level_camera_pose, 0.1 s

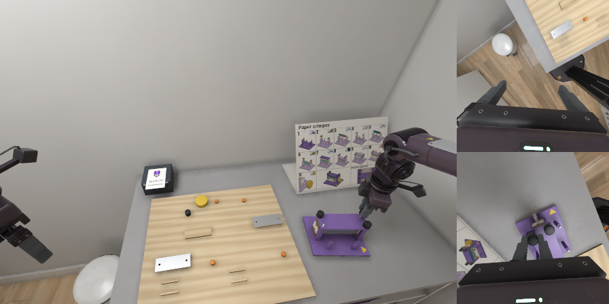R 451 608 423, 0 100 0, -35 0 -94, 21. L -385 388 204, 0 100 0, 89 0 -45, 110. Base. Camera 739, 0 64 77, 100 0 0
R613652356500600500465500406021 L404597301500600500589500455110 B500500500

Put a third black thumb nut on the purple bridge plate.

R613652356500600500465500406012
